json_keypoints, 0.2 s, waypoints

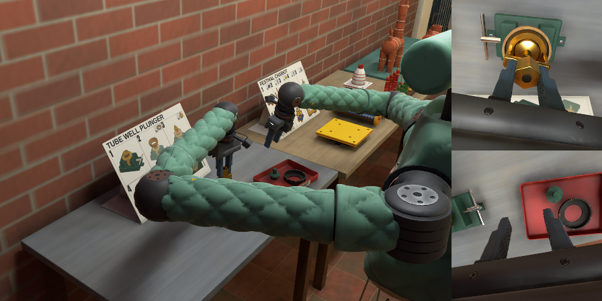R 609 -371 203, 29 -7 -96, -24 -97 0, 45. L 691 -147 171, 0 0 -100, 31 95 0, 29. Camera 80 1105 1008, 38 -79 -48, -89 -45 2
{"right": {"points": [574.8, -362.4, 317.5, 616.9, -339.5, 202.8, 601.4, -402.6, 203.0]}, "left": {"points": [690.8, -147.3, 290.6, 698.4, -124.2, 170.6, 683.3, -170.7, 170.6]}}

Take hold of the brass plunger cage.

{"right": {"points": [575.1, -362.2, 317.3, 617.1, -339.2, 202.6, 601.6, -402.4, 202.7]}, "left": {"points": [690.1, -147.4, 290.1, 696.9, -140.2, 170.1, 683.0, -154.6, 170.1]}}
